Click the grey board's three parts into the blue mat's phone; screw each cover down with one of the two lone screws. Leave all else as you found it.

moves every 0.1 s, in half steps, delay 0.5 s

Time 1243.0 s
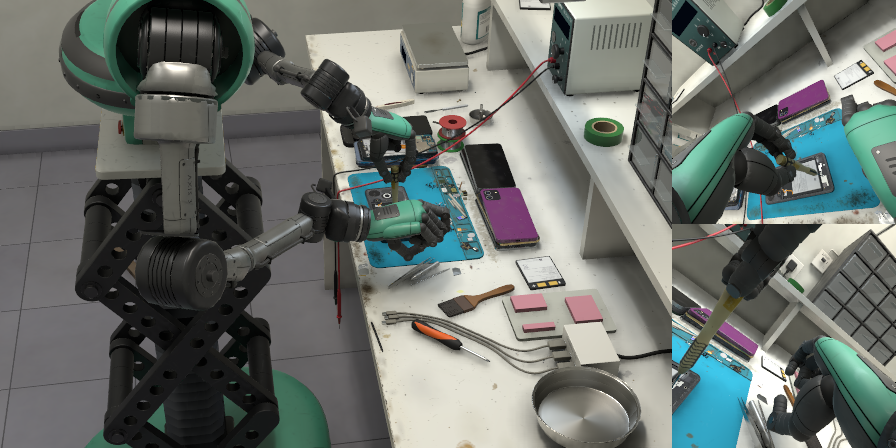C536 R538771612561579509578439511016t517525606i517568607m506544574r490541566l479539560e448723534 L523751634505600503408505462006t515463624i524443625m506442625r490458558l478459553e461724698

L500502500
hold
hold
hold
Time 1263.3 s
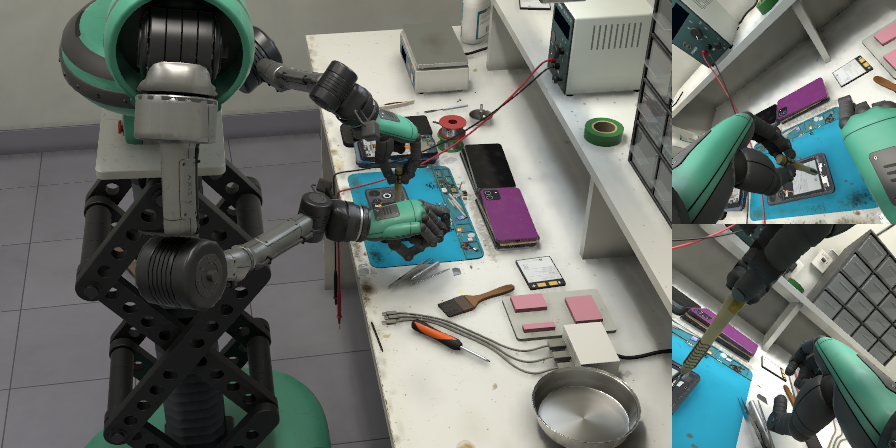C536 R538771612561579509578439511016t517525606i517568607m506544574r490541566l479539560e448723534 L524751634501600506407503462005t515462624i524443625m506442625r489457556l478458551e460726693

L500502500
hold
hold
hold
L498502502
hold
L500500500
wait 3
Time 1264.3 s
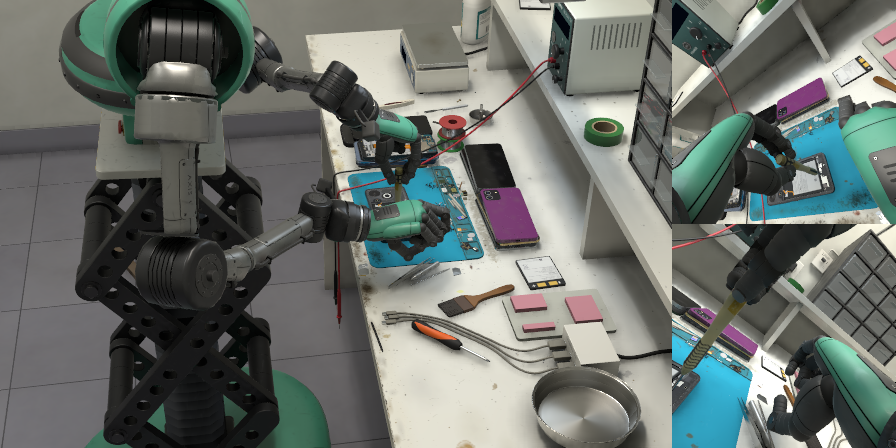C536 R538771612561579509578439511016t517525606i517568607m506544574r490541566l479539560e448723534 L525751634501600506407503462005t515462624i524443625m506442625r489457556l478458551e460726693

L500498500
L500496500
L500496500
hold
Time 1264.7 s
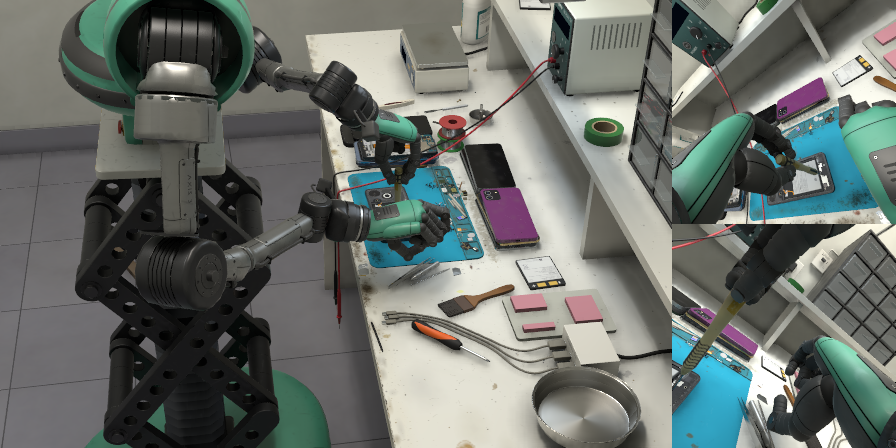C536 R538771612561579509578439511016t517525606i517568607m506544574r490541566l479539560e448723534 L524751634501600506407503462005t515462624i524443625m506442625r489457556l478458551e460726693

hold
L500500500
L500502500
hold
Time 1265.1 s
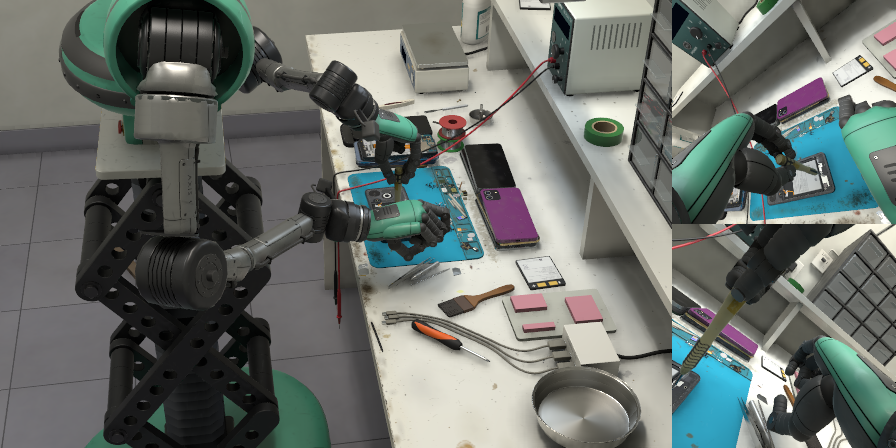C536 R538771612561579509578439511016t517525606i517568607m506544574r490541566l479539560e448723534 L524751634501600506407503462005t515462624i524443625m506442625r489457556l478458551e460726693

L500502500
hold
hold
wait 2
L500502500
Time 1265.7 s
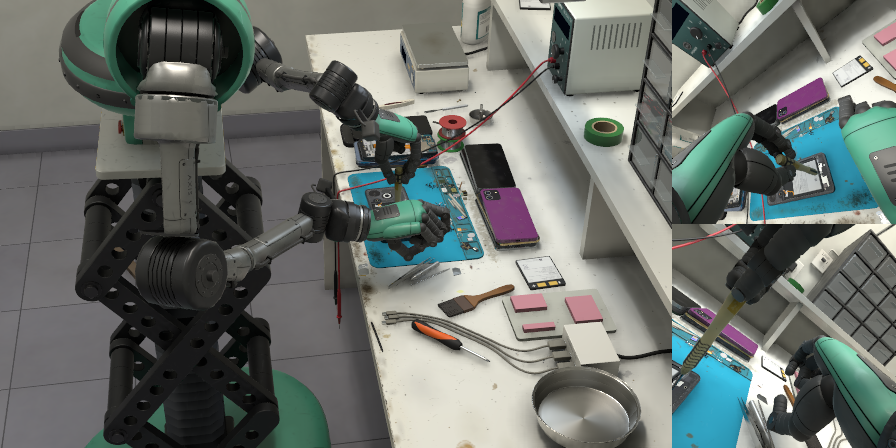C536 R538771612561579509578439511016t517525606i517568607m506544574r490541566l479539560e448723534 L524751634501600506407503462005t515462624i524443625m506442625r489457556l478458551e460726693

L500504500
L498506502
Lt500492498m500504498
hold
hold
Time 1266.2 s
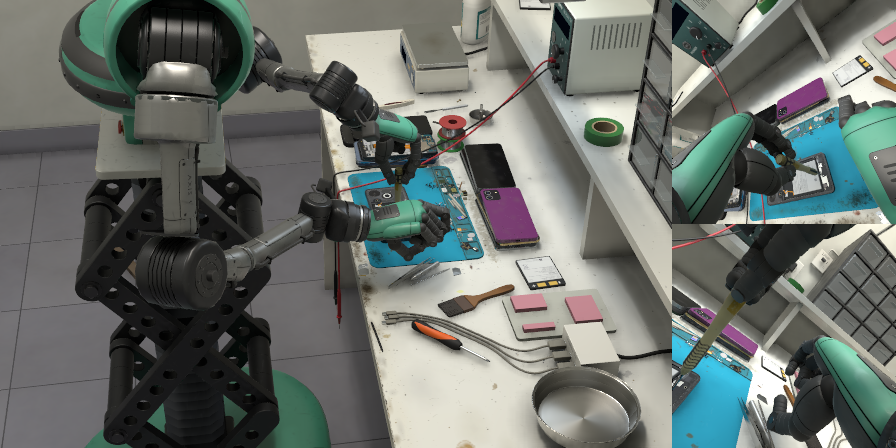C536 R538771612561579509578439511016t517525606i517568607m506544574r490541566l479539560e448723534 L525751634501600506407503462005t515462624i524443625m506442625r489457556l478458551e460726693

L500504500
L502504496506500500500
L502504490512500503500
L500504490510508502500i499504499
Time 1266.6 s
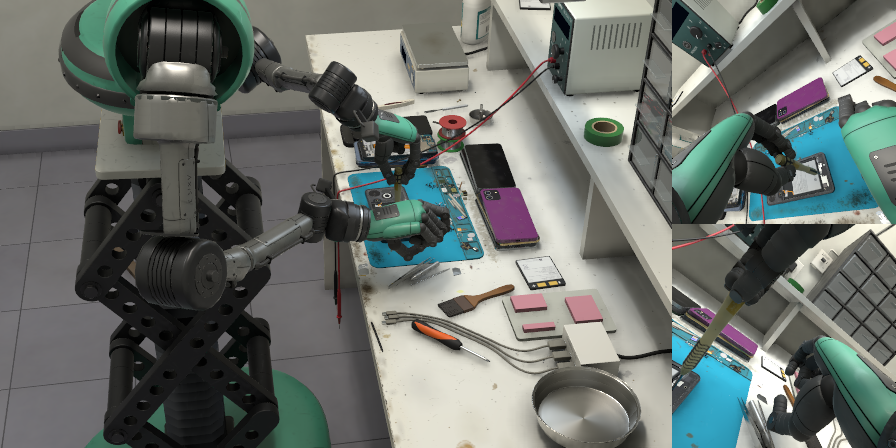C536 R538771612561579509578439511016t517525606i517568607m506544574r490541566l479539560e448723534 L524752634501600506407503462005t514462624i524443625m506442624r489457556l478458551e460726694

L498502496504518502500t501492498
L498502502500530500500m500503499
L498504502500540500500t501493498
L498502502500546500500t501494498i499503499l501500501
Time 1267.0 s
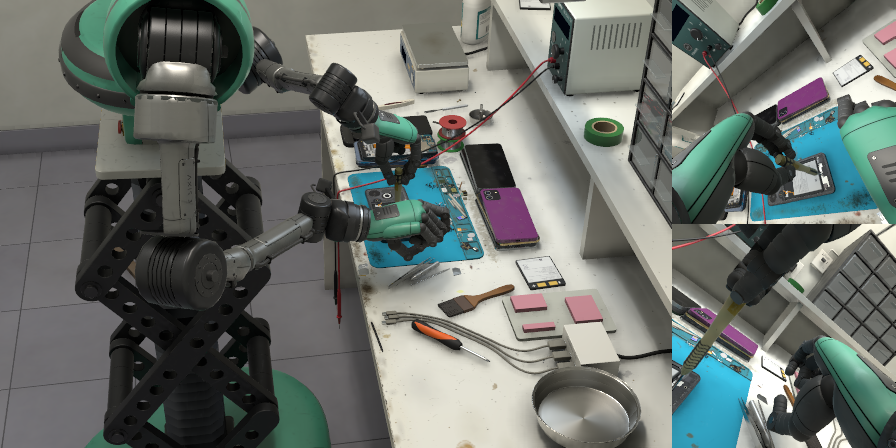C536 R538771612561579509578439511016t517525606i517568607m506544574r490541566l479539560e448723534 L525752633501600510407504462005t514462624i524443625m506442624r489457556l478458551e461726691

L496502502500546500500t501495498m500502499r500500501
L496504502500546500500l501501502
L498504502500546502500r500501501
L498502502500540502500t501492498i499504499m500503499
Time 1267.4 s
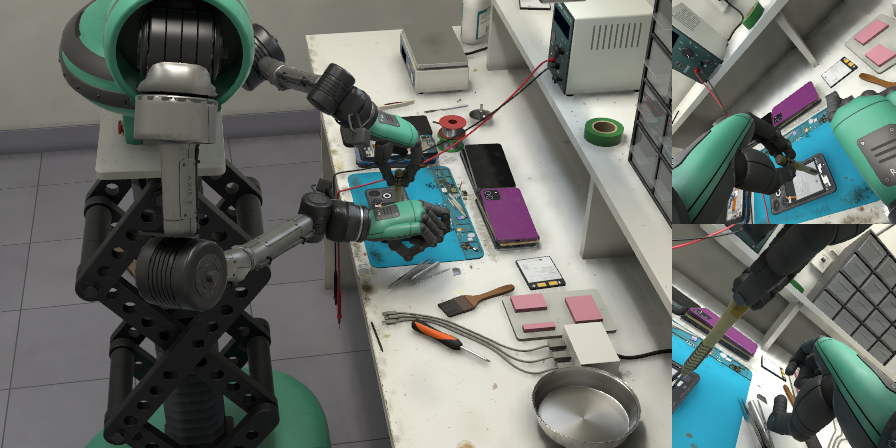C536 R538771612561579509578439511016t517525606i517568607m506544574r490541566l479539560e448723534 L524751632503599511402505482005t514462625i524443625m506442625r489457556l478458551e461725697

L498502502500532500500t502489496i499505498m500505498
L498504502500518500500r500499499l500499499
Lt502490497
L500502500t502489497i499506498r500499498
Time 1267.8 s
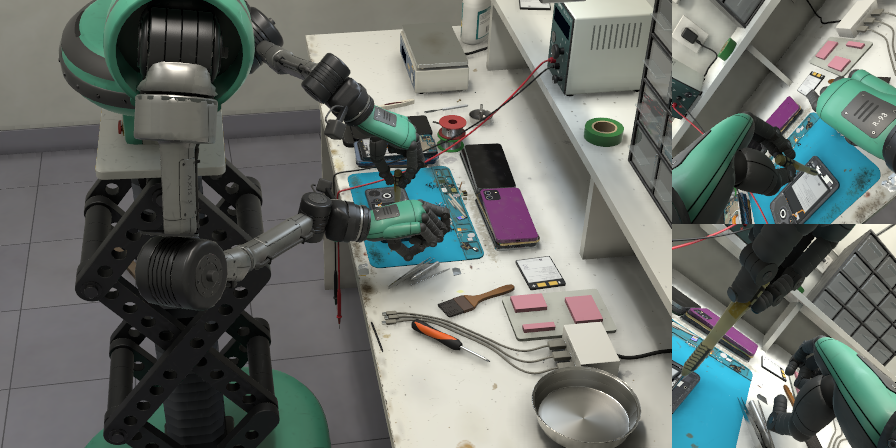C536 R538771612561579509578439511016t517525606i517568607m506544574r490541566l479539560e448723534 L524752632506599510401505516006t514463624i524443625m506442624r490457557l478459552e460721708

Lt502487496i498507498m500506498
hold
L502504504498500502500t501489496i498506498
L504504508494502502500t501490497m499504498
